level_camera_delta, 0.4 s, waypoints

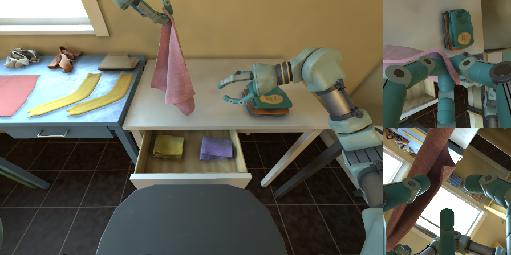R 111 298 430, -86 46 23, -21 11 -97, 42, tips 0 -29 147, 25 14 146, -25 14 147. L -67 109 479, 63 64 44, 52 -77 36, 2, tips 0 12 146, 5 -5 144, -6 -5 144. Base. Head 0 49. Camera 1294, 0 75 66, 100 0 0

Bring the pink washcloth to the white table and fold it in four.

R491505507490500509501t500500500i500500500m500500500 L500500500500500500498t500490494i489507492m511507493 B500500500 E499500
